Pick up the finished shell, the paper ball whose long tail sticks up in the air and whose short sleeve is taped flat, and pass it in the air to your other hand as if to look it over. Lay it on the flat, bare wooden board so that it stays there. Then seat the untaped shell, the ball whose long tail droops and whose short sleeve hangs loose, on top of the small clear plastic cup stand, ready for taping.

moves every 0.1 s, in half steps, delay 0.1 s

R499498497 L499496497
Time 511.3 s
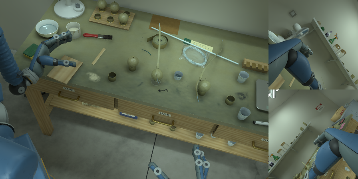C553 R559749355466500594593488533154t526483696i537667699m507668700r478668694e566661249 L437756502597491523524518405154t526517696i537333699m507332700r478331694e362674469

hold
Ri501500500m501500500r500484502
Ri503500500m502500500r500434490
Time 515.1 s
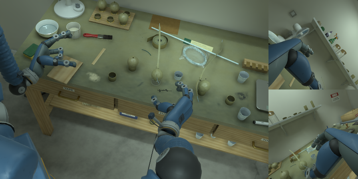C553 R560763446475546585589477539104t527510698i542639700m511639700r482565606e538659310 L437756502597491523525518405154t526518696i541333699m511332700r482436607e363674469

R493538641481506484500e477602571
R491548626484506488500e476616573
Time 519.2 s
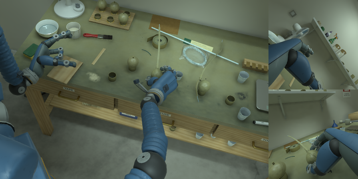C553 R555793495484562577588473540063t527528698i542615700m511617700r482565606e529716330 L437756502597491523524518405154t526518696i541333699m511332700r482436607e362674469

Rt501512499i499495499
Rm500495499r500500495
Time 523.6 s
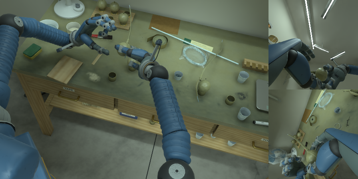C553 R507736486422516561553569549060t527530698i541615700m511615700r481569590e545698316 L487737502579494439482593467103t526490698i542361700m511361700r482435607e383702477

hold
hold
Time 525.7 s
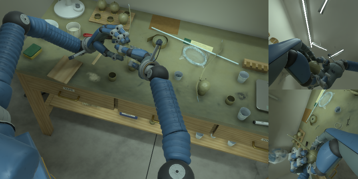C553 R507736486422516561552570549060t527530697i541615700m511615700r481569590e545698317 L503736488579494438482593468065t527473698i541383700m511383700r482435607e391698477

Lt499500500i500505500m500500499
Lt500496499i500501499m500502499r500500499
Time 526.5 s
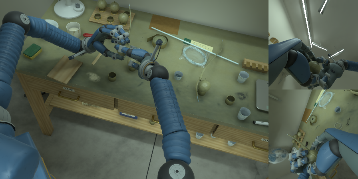C553 R507736486422515561552570549060t526530697i541615700m511616700r481569590e545698317 L504736488579494439482593468060t527471698i542386700m511385700r482435600e391698477

hold
Lt501488499m500506499r500499496
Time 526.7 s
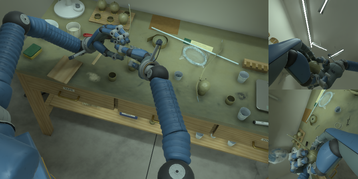C553 R507736486422516561552570549060t526530697i541615700m511616700r481569590e545698317 L504736488579494439482593468060t527471698i542386699m511385699r482435597e391698477

L497494496r500499496
L496490494
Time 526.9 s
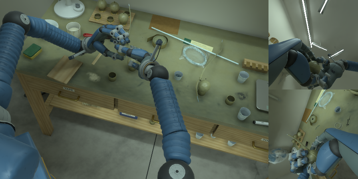C553 R507736486422515561552570549060t526530697i541615700m511616700r481569590e545699317 L504736488579494439482593468060t527471698i542386699m511385699r482434595e391698477

Lr499498497
hold
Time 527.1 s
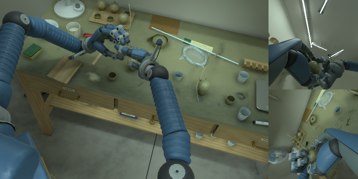C553 R507736486422515561552570549060t526530697i541615700m511615700r481569590e545698317 L503736488579494439482593468060t527471698i542386699m511385700r482434592e390698477

L496492494
hold
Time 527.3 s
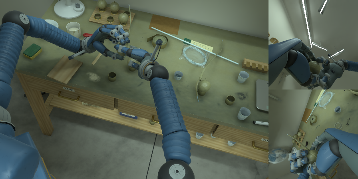C553 R507736486422515561552570549060t526529697i541614699m511615700r481569590e545698317 L503736488579495439482593468060t527472698i542386699m511385700r481432590e390697477

hold
Rt501507500i500498500m500497499
R503496493t500501500i500499500m500499500
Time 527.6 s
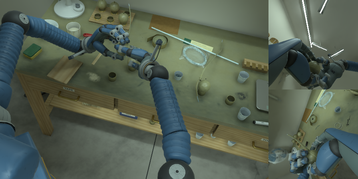C553 R507736486422516561552570549060t526529697i541614699m511615700r481569590e545698317 L503736488579495439482593468060t526472698i542386699m511385700r481432590e390697477

R514494485t500499500i500501500m500501500
R528492474501500498500t500498500i500503500m500503500 L497494496
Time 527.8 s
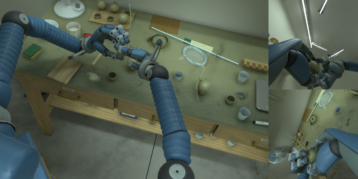C553 R507736486422516561552570549062t526527698i542614700m511615700r481569590e545698316 L503736488579494439482593468060t526472698i542386699m511385700r481432590e390697477

R549488462t500498500i500504500m500504500 L488496506
R569484449500500496500t500495500i500509500m500509500r500499502 L477496516
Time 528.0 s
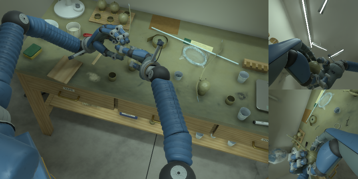C553 R509736485422516561553569549065t526526698i542616700m511617700r481569590e546698315 L503736488579494439482593468060t526472698i542386699m511385700r481432590e390697477

R589480443501502489500t500487500i500516500m500516500r500498508 L458498527498498504500
R608480441502506481500t500480500i500522500m500522500r501496510 L443500535497496507500e469516501
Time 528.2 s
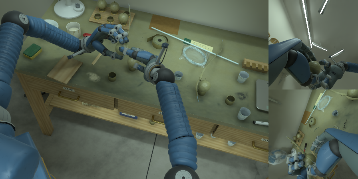C553 R514735481423517561554569549073t526523698i542622700m511622700r481568592e549698312 L502736489579494438482593468060t527472698i542386699m511385700r481432590e389698477

R622480449504508473500t500479500i500523500m500523500r501497511 L427498536492492516500
R624482457503512466500t501488500i500516500r501498508e516462470 L417498534491488524500e385500490
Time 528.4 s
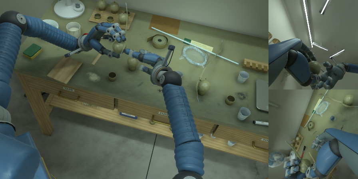C553 R523734477425520563558566549102t526510698i542637700m511637700r481565599e553697307 L497736492579495439480592467060t527472698i542386699m511385700r481432590e387698477

R615484468503512466500e506460483 L420496524490486526500e359504479
R598486476502512468500i500502500 L428496517490486526500e352522471
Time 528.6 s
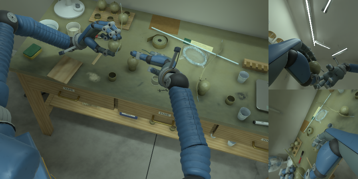C553 R533734475429526565565560547121t526501698i542648700m511648700r482564605e555693303 L492737495581499442475590464060t527472698i542386699m511385700r481432590e378697476

R585488479500512471500r500500501 L438496508490486522500e354542463
R579490482501512474500 L446496505490488522500e354568453
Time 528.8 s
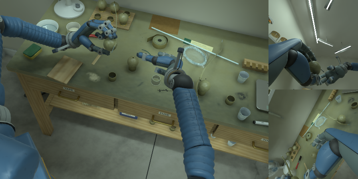C553 R541733473433531567571554546122t527501698i542648700m511648700r482564605e556689301 L486737497583503444470587460060t527472698i542386699m511385700r481432590e365698474

R575492483501512474500 L450496503491488520500
R569492484502510477500 L454496503493488519500
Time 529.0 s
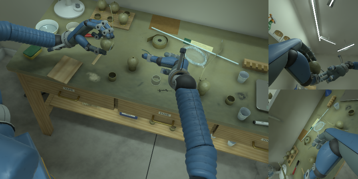C553 R547733472437535569575549544122t527501698i542648700m511648700r482564606e556686299 L483738498584507447466584457060t527472698i542386699m511385700r481432590e352703470

R567492485502510477500 L455496505493486519500
R565492485502510477500 L455494505493486519500
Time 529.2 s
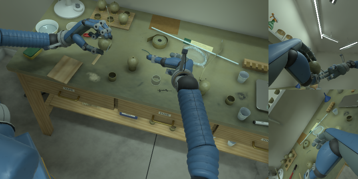C553 R553733471441538571579543542122t527501698i542648700m511648700r482564606e556683298 L480738498585510448463581455060t527472698i542386699m511385700r481432590e340712465

R575492483501512474500 L451496505492486521500
R594492479502514468500 L438496508490482526500
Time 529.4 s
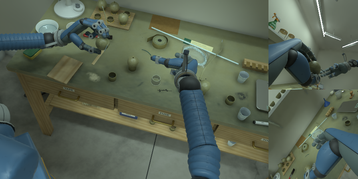C553 R559733471445541573583538541122t527501698i542648700m511648700r482564606e556681298 L477739499586514451460578452060t527472698i542386699m511385700r481432590e331719459

R614490475502518459500 L426496511487480532500
R627490472502518454500 L416494513485478537500
